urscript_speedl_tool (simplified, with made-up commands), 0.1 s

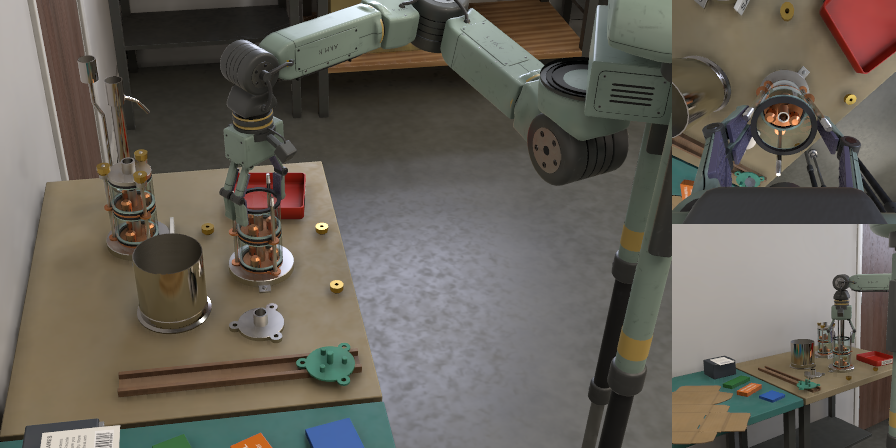R -130 891 1355, 1 100 0, 68 0 73, 83. Base. Camera 1026, 0 57 82, 100 0 0

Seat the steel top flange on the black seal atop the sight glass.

speedl(in_tool([0.000, 0.000, -0.040, 0.00, 0.00, 0.00]), a=5)
rq_move(77)
set_base([0.000, 0.000, 0.00])
